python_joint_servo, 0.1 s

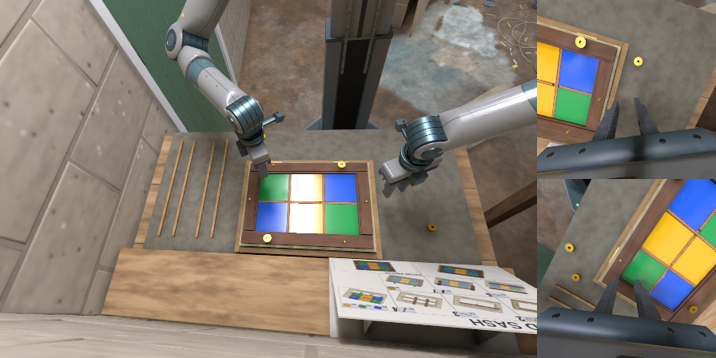R joints 17 44 -37 112 45 -95 106, 464 -322 111, 1 -1 -100, 90 43 1, 36. L joints 77 19 -118 95 -108 60 -71, 529 65 110, -1 0 -100, -41 91 0, 35. Torso joints 923. Base. Camera 880 -162 881, -44 -15 -89, -8 99 -13
right.servo_j([0.299, 0.774, -0.647, 1.954, 0.777, -1.667, 1.847])
right.gripper.move(0.036)
left.servo_j([1.339, 0.325, -2.063, 1.666, -1.881, 1.045, -1.236])
left.gripper.move(0.035)
torso.move(0.923)
base.move(0.000, 0.000, 0.000)

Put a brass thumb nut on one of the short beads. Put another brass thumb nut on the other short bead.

right.servo_j([0.180, 0.963, -0.751, 2.148, 0.788, -1.522, 1.443])
left.servo_j([1.306, 0.426, -1.996, 1.579, -1.858, 1.054, -0.857])
